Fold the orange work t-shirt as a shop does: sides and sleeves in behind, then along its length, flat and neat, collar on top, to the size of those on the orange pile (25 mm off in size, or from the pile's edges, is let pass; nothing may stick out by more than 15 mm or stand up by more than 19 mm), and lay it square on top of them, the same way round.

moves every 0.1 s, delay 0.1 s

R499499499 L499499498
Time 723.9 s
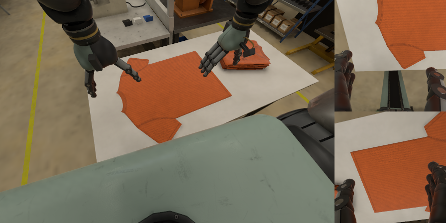C563 R556582342500600499404500472126t500425645i523574647m500574647r477574647e609490292 L458572313500600499596500528126t500576645i523426647m500426647r477426647e395496274

R500497498 L499497498
R500492498e499492501 L500492499e500493501
R499484498e499484502 L500485499e500485501
R499478499e498479502 L500478499e500480501
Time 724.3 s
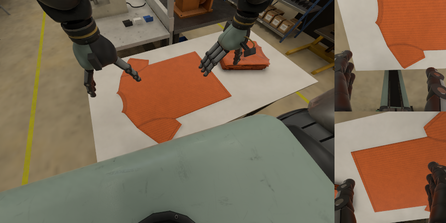C563 R556582342500600499404500472126t500425645i523574647m500574647r477574647e610491292 L458572313500600499596500528126t500576645i523426647m500426647r477426647e395497274

R500474498e498477500 L499474498e501478499
R500473499e498477500 L499474498e501477499
R499477499e498478501 L499478498e500479500
R499480499e498479502 L499480499e500481501
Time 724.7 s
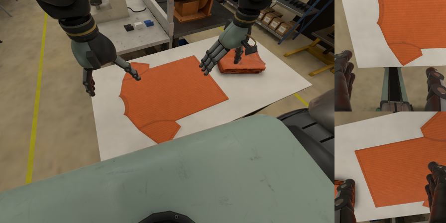C563 R557580342500600499404500472126t500425645i523574647m500574647r477574647e609490292 L458571313500600499596500528126t500576645i523426647m500426647r477426647e396497274

R499480499e499480502 L500480499e500481502
R499479499e499480502 L500479499e500480501
R500478498e499479501 L500479498e500480501
R500478498e499479501 L499479498e500480501
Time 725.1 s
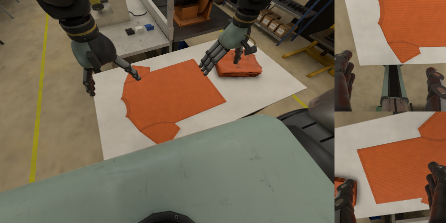C563 R556580342500600499404500472126t500425645i523574647m500574647r477574647e609490292 L458571313500600499596500528126t500576645i523426647m500426647r477426647e396497274

R499479498e498480502 L499480498e500481501
R499482499e498481503 L499482499e500482501
R499489499e499485504 L499489499e499486503
hold
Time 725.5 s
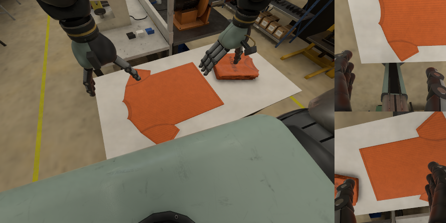C563 R556581343500600499404500472126t500425645i523574647m500574647r477574647e609490292 L458571313500600499596500528126t500576645i523426647m500426647r477426647e396497274

hold
R500499498 L500499498
hold
hold
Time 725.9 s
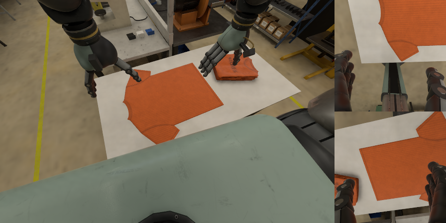C563 R556582342500600499404500472126t500425645i523574647m500574647r477574647e610490292 L458572313500600499596500528126t500576645i523426647m500426647r477426647e395496274

L499499498 B500498500
B500492502
B500483504
B501472506
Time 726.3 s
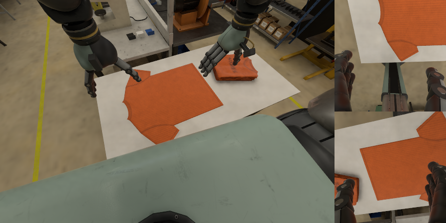C563 R557582342500600499404500472126t500425645i523574647m500574647r477574647e610490292 L458572313501600499596500528126t500576645i523426647m500426647r477426647e396496275

B501462508
B501454510
B501448511
B501442512
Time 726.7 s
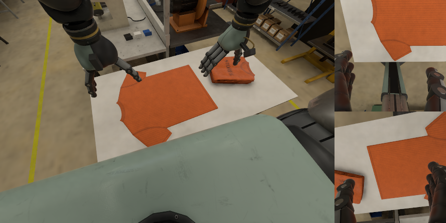C563 R557582342500600499404500472126t500425645i523574647m500574647r477574647e610490292 L458572313500600499596500528126t500576645i523426647m500426647r477426647e396496274

B501440513
B502441514
B502441513
B501443512
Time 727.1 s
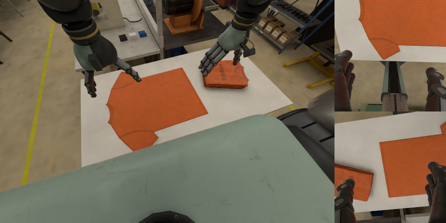C563 R556582342500600499404500472126t500425645i523574647m500574647r477574647e609490292 L458572313500600499596500528126t500576645i523426647m500426647r477426647e395496274

B501449511
B501455510
B501464508
B500474506
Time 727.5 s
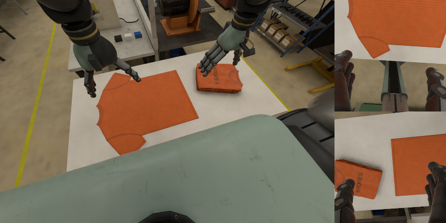C564 R556582342500600499404499472126t500425645i523574647m500574647r477574647e608489292 L457572312500600499596501528126t500576645i523426647m500426647r477426647e393496273

B500484503
hold
hold
hold
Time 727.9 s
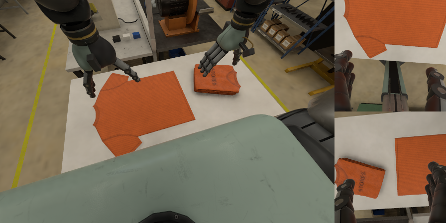C563 R556582342500600499404500472126t500425645i523574647m500574647r477574647e608489292 L457572312500600499596500528126t500576645i523426647m500426647r477426647e394496273

hold
hold
hold
hold
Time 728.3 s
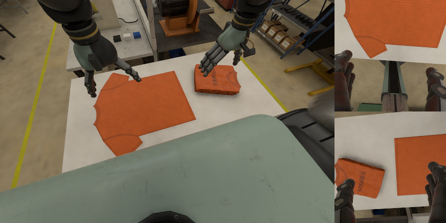C563 R557582342500600499404500472126t500425645i523574647m500574647r477574647e610490292 L458572313500600499596500528126t500576645i523426647m500426647r477426647e396496274

hold
hold
hold
R500499499
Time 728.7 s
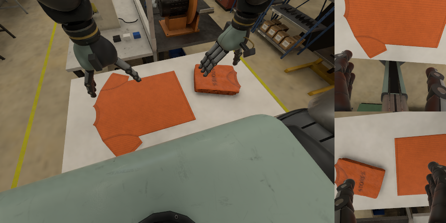C563 R556582342500600499404500472126t500425645i523574647m500574647r477574647e610490292 L458572313500600499596500528126t500576645i523426647m500426647r477426647e395496274

R504500499
R508500500501501501500
R511500501
R513501501502501502500e508504493
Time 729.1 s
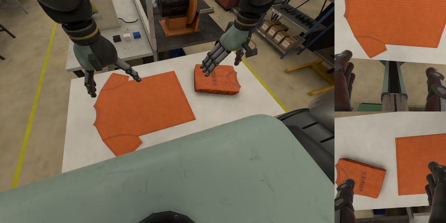C563 R559582343499600499404499473126t500425645i523574647m500574647r477574647e611490291 L458572313500600499596500528126t500576645i523426647m500426647r477426647e395496274

R516503501502501502500e511505490
R519504500502502502500e513508490
R521506500502502502500e515510489
R522508499502501503500e517513488
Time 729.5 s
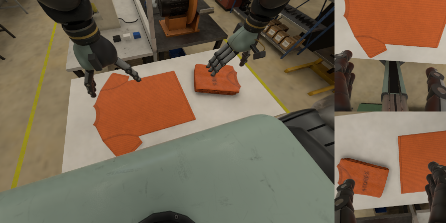C563 R566584344496600502403497475126t500425645i523574647m500574647r477574647e616493287 L458572313500600499596500528126t500576645i523426647m500426647r477426647e395496274

R523510498502500503500e519516487
R522513497502500504500e519518487
R520517496502500504500e519521487
R517520495502499504500e519525489
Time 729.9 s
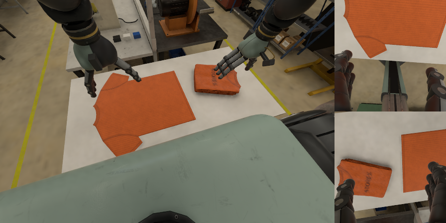C563 R576590343490599505404491475126t500425645i523574647m500574647r477574647e625501281 L458572313500600499596500528126t500576645i523426647m500426647r477426647e395496274

R513524493501497505500
R509527492501496505500e517530493
R504530491501495505500e516533495
R497532491501493505500e514537499
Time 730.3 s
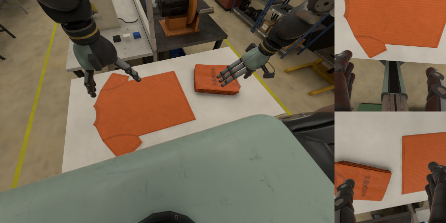C563 R581601341481598506406484470126t500425645i523574647m500574647r477574647e633513276 L457572313500600499596500528126t500576645i523426647m500426647r477426647e395496274

R491532491501491505500e511538503
R485534490500489505500e510540506
R480533490501487505500e505540510
R475533491501486505500e503539513
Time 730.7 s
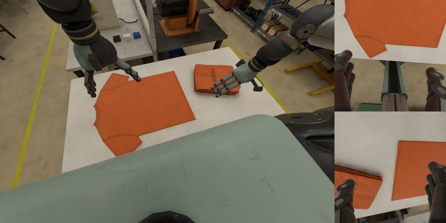C563 R576616338472596503413476457126t500425645i523574647m500574647r477574647e638529276 L457572313500600499596500528126t500576645i523426647m500426647r477426647e395496274

R470531491501484504500e499536519
R466529490502482503500e495533523
R465526489503481502500e492531524
R466523489503480501500e490529526
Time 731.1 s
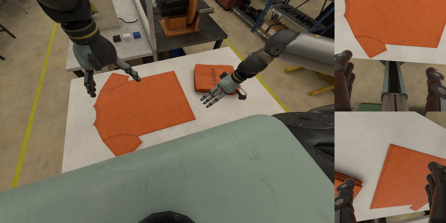C563 R561631333466594497431473433126t500425645i523574647m500574647r477574647e637547285 L457572313500600499596500528126t500576645i523426647m500426647r477426647e395496274

R467521489503479501500e487524528
R468519490504478500500e485514530
R472516491505478498500e483510530
R475515490506478497500e481508530
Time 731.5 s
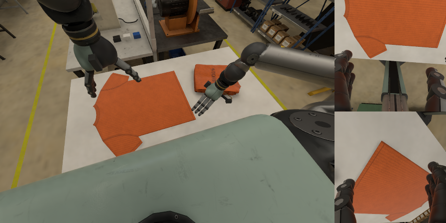C563 R550639330468594492452476415126t500425645i523574647m500574647r477574647e633554294 L457572313500600499596500528126t500576645i523426647m500426647r477426647e395496274

R479513491505479496500e481502529
R484511493505479495500e480500528
R489509495506480495500e481495525
R492508496506481494500e481493524
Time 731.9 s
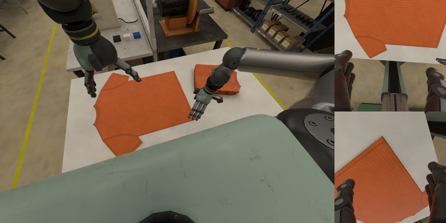C563 R542645327477597490481485403126t500425645i523574647m500574647r477574647e625556306 L458573313500600499596500528126t500576645i523426647m500426647r477426647e395496274

R496506498506482494500e482492521
R499505499505484494500e482491519
R501503501505486494500e483489517
R503502502505487494500e486489514
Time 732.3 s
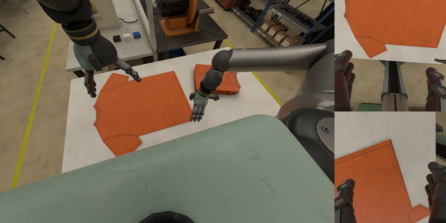C563 R541648327488599493506494400126t500425645i523574647m500574647r477574647e618552315 L458572313500600499596500528126t500576645i523426647m500426647r477426647e395496274

R504501502504488494500
R505501502503490495500e488491511
R504500503503492495500e489489509
R504499503503494496500e491492507
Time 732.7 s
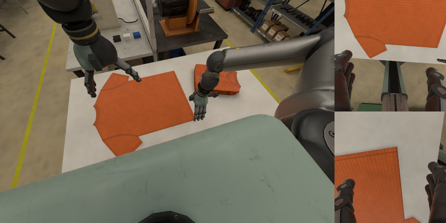C563 R543648329496600497523498403126t500425645i523574647m500574647r477574647e613547320 L458572313500600499596500528126t500576645i523426647m500426647r477426647e395496274

R503499501502496497500e494494505
R502500500501498498500
R500500499501499499500
hold
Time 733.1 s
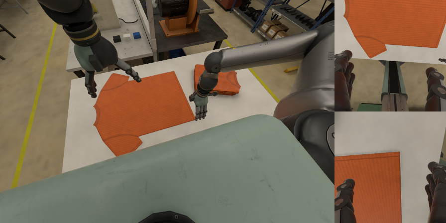C563 R545649330500600500528500404126t500425645i523574647m500574647r477574647e610546323 L458573313500600499596500528126t500576645i523426647m500426647r477426647e395497274

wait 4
R499498498
hold
hold
R500500498 L497507498500496500500t500499500i500501500m500501500r500501500e499501498
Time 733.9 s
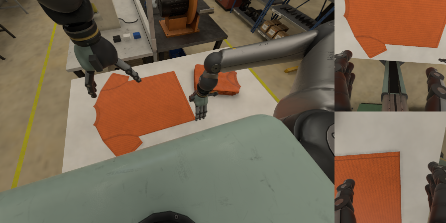C563 R545649329500600500528500404126t500425645i523574647m500574647r477574647e610545323 L458573313500600499596500528126t500576645i523426647m500426647r477426647e395497274

R500502499t500504500i500496500m500496500r500496500 L495516497500493500500t500496500i500504500m500504500r500504500e498500496
R499503499t500507500i500493500m500493500r500493500 L494520497500491500500t500492500i500508500m500508500r500508500e497499495
R499504499t500510500i500490500m500490500r500490500 L493521497501490500500t500490500i500510500m500510500r500510500e496499496
R500505498t500510500i500490500m500490500r500490500 L492523496501489500500t500489500i500510500m500510500r500510500e496501497
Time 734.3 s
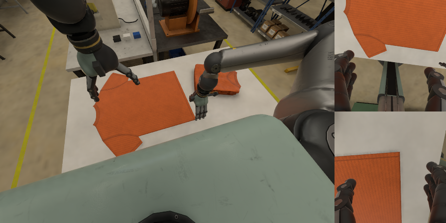C563 R544649330500600500528500404123t500428645i523570647m500570647r477570647e610546323 L456578312500600499593500537123t500572645i523431647m500431647r477431647e395496273

R500505499t500509500i500489500m500489500r500489500 L492524496500488500500t500491500i500510500m500510500r500510500e496502499
R499505499t500507499i500489499m500489499r500489499 L492525496500488499500t500493500i500510500m500510500r500510500e494507502
R499505499t500506499i500489499m500489499r500489499 L491526495501487499500t500494500i500511500m500511500r500511500
R499505499t500506500i500490500m500490500r500490500 L490527495501487500500t500494500i500511500m500511500r500511500
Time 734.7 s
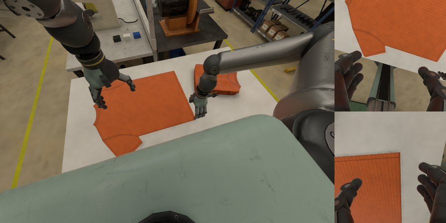C563 R545652330500600500528500404099t500439646i523556647m500556647r477556647e609547323 L453589311500600499585500552099t500560646i523443647m500443647r477443647e393497272

R500505498t500507499i500489500m500489500r500490500 L490528495500486500500t500493500i500511500m500511500r500511500
R500505498t500508499i500489500m500489500r500489500 L491529494500486500500t500492499i500511500m500511500r500511500
R500506499t500509500i500488500m500488500r500488500 L491529493501486500500t500491499i500512500m500512500r500512500
R500506499t500510500i500488500m500488500r500488500 L490529493501485500500t500491500i500512500m500512500r500512500
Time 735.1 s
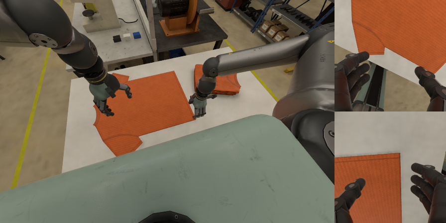C563 R545655329500600500528500404076t500447645i523542646m500542646r477542646e609549323 L449603309500600499571500571077t500552645i523458647m500458647r477458647e388507275

R500506499t500510500i500488500m500488500r500488500 L489530493500485500500t500490500i500512500m500512500r500512500e492518504
R499506499t500510500i500490500m500490500r500489500 L489531492500485500500t500490500i500510500m500510500r500510500e492517503
R499506499t500510500i500495500m500495500r500495500 L489530492501485500500t500490500i500505500m500505500r500505500
R500506499t500510500i500496500m500496500r500496500 L488531489501484500500t500490500i500504500m500504500r500504500
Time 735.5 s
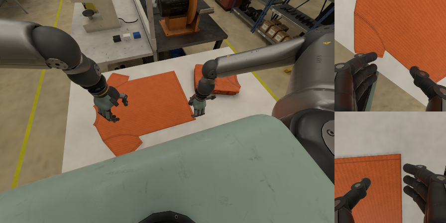C563 R545658329500600500528500404056t500457645i523530647m500530647r477530647e608550324 L445615307500600500555500583056t500543645i523470647m500470647r477470647e385512276

R500506499t500511500 L488530487500485500500t500489500e485527499
R499507498t500502500 L487530483500485500500t500499500
R499507499t500510498i500493499m500493499r500493499 L487531480500484500500t500493498i500505499m500505499r500505499
R500506499t500502500i500499500m500499500r500499500 L487530478501484500500t500498500i500501500m500501500r500501500
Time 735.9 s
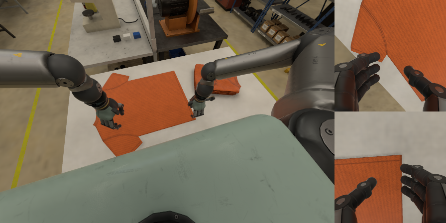C563 R545661329500600500528500404042t500466645i523526646m500526646r477526646e608551324 L439629302500600500534500594042t500534645i523474647m500474647r477474647e379523276

R500506499t500505500i500501500m500501500r500501500 L488529476501485500500t500495500
R500506499t500506499i500499500m500499500r500499500 L490529474500485500500t500498500i500499500m500499500r500499500
R500506499t500514496i500494498m500494498r500494498 L492528474500486500500t500489498i500504499m500504499r500504499
R500506499t500501500i500502500m500502500r500501500 L494527474500486500500t500498500i500499500m500499500r500499500e489530490
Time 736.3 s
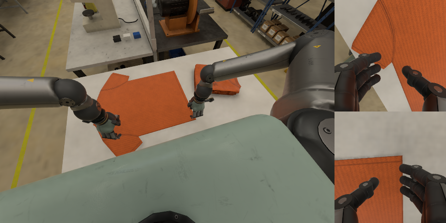C563 R545664329500600500528500404033t500473644i523524646m500524646r477524646e607553325 L434644291500600500509500600037t500530645i523475647m500475647r477475647e373536272

R500505499 L497527475500486500500e490533490
R500505499i500505501m500505501 L499526476500488500500t500502501e493529493
R500506499 L500525476500490500500e494529491
R501506498 L501523476500491500500e494531488
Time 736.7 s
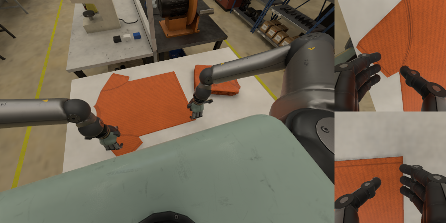C563 R545668330500600500528500404034t500474644i523525646m500525646r477525646e606555325 L432655282500600500491500600035t500527645i523475647m500475647r477475647e370547269

R500503499 L502521476501492500500e496526489
R500504499 L503522475501493500500e498522492
R500504499 L503520477500493499500e498522488
R500504499 L503518478500494499500e497521486
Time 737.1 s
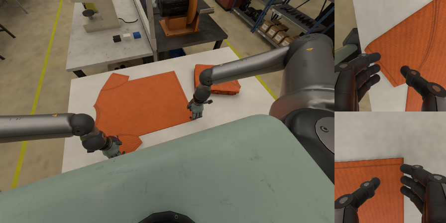C563 R545669329500600500528500404035t500473644i523526646m500526646r477525646e606556325 L433664271499600500479500598035t500528645i523474647m500474647r477474647e368558265

R500503499 L503515480500495500500e498520488
L502509487500497500500e500513492
L501503496e499505496
hold
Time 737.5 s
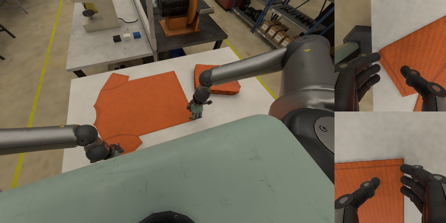C563 R545671329500600500528500404035t500473644i523526646m500526646r477525646e606557325 L434671264500600500472500596035t500528645i523474647m500474647r477474647e367566260

hold
L500499499
R500500499
L500499498
hold
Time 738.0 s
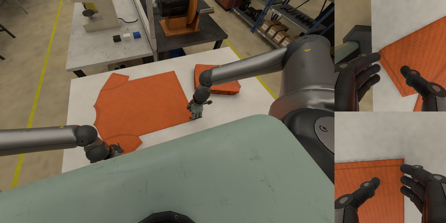C563 R545671330500600500528500404035t500473644i523526646m500526646r477525646e606556325 L434671264500600500472500596035t500528645i523474647m500474647r477474647e367567259

hold
hold
R500502499 L500502499
R500505499e497501502 L500505499
R500507499e495501503 L500507499
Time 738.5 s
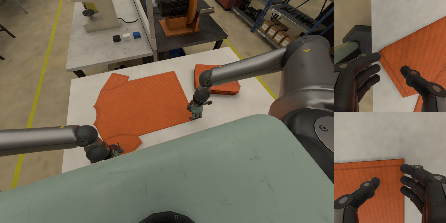C563 R545672329500600500528500404035t500473644i523526646m500526646r477525646e605557326 L434672263500600500472500596035t500528645i523474647m500474647r477474647e367567259

R500508499 L500509499
R500509498 L500509499
R500508498 L499509500
R500509498 L499509500
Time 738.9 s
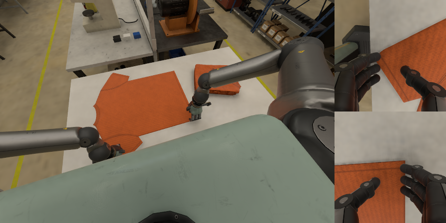C563 R545676329500600500528500404035t500473644i523526646m500526646r477525646e604558326 L434676264500600500472500596035t500528645i523474647m500474647r477474647e367569259

R500508499 L499508499
R500507499 L500507499
R500506498 L500506499
L500504499
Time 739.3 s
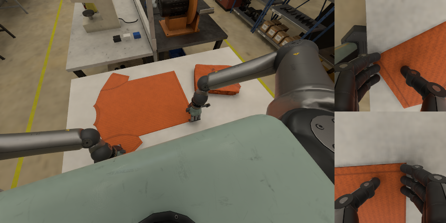C563 R544679329500600500528500404035t500473644i523526646m500526646r477525646e603560327 L434679264500600500472500596035t500528645i523474647m500474647r477474647e368571258

hold
hold
R500500500
Lm500499500
hold
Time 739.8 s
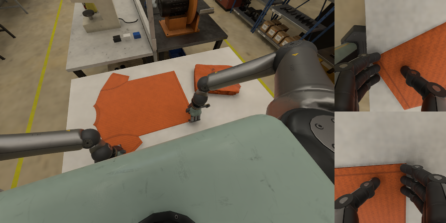C563 R544680329500600500528500404035t500473644i523526646m500526646r477525646e603561327 L433680264500600500472500596035t500528645i523474647m500475647r477474647e368571258

hold
R500501499 L500501499
R500502499i500500501 L500502499
L500502500
Rr500501501 L500502500
Rt500499501 Lm500499501
Rm500500501
